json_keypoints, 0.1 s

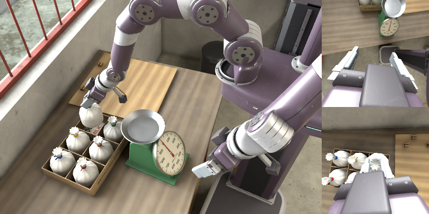R 232 -684 984, 20 -58 -79, -94 -33 0, 31. L 391 -148 1198, -10 -46 -88, -98 21 0, 94. Base. Camera 819 -62 1862, -59 -31 -75, -46 89 -1
{"right": {"points": [207.2, -613.6, 1078.2, 255.4, -675.3, 983.8, 207.6, -691.9, 983.8]}, "left": {"points": [403.3, -92.9, 1303.7, 335.3, -135.7, 1198.0, 446.7, -159.9, 1197.6]}, "base": [0.0, 0.0, 0.000]}

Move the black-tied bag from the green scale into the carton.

{"right": {"points": [207.6, -615.5, 1053.8, 251.1, -678.8, 959.4, 212.7, -692.2, 959.4]}, "left": {"points": [403.5, -93.2, 1303.7, 335.5, -136.1, 1197.9, 446.9, -160.2, 1197.5]}}
